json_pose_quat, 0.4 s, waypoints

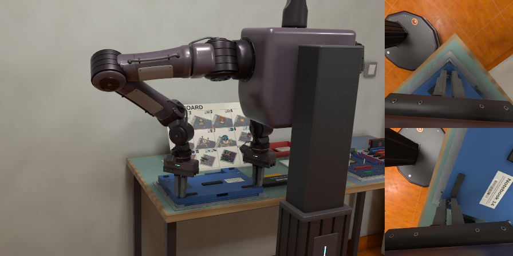R 234 -25 45, 0 0 -100, 90 44 0, 8. L 230 275 45, 0 0 -100, 73 68 0, 9. Base. Camera -911 690 570, 90 -36 -24, -36 -93 2
{"right": {"position": [0.234, -0.025, 0.045], "rotation": [0.001, 0.530, 0.848, -0.002], "gripper": 0.008}, "left": {"position": [0.230, 0.275, 0.045], "rotation": [0.001, 0.401, 0.916, 0.000], "gripper": 0.009}, "base": [0.000, 0.000, 0.000]}

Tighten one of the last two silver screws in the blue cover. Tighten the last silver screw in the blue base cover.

{"right": {"position": [0.232, -0.024, 0.045], "rotation": [0.001, 0.783, 0.622, 0.000], "gripper": 0.000}, "left": {"position": [0.231, 0.276, 0.045], "rotation": [0.002, 0.687, 0.727, -0.001], "gripper": 0.000}}
